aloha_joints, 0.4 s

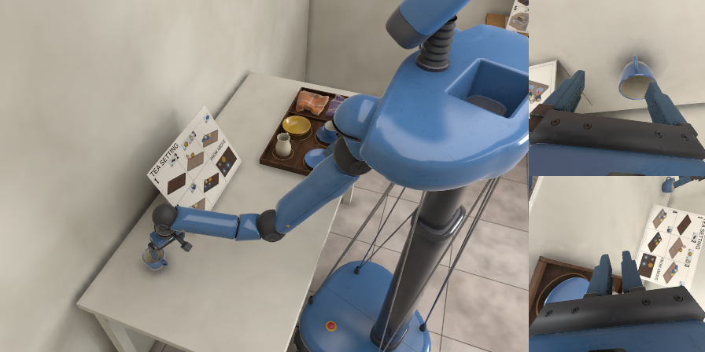R joints 12 -23 137 50 -95 26, 347 -97 175, 33 71 -62, 26 56 79, 19. L joints 41 30 75 11 -95 -45, 535 557 100, 26 -3 -97, 9 100 -1, 94. Torso joints 701. Base. Camera -291 959 1306, 47 -51 -72, -75 -66 -2
[0.720, 0.521, 1.314, 0.198, -1.657, -0.778, 1.00, 0.210, -0.404, 2.394, 0.881, -1.661, 0.462, 0.20, 0.701, 0.000, 0.000, 0.000]

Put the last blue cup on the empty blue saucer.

[0.746, 0.687, 1.020, 0.188, -1.522, -0.799, 1.00, 0.212, -0.404, 2.395, 0.881, -1.662, 0.461, 0.20, 0.701, 0.000, 0.000, 0.000]
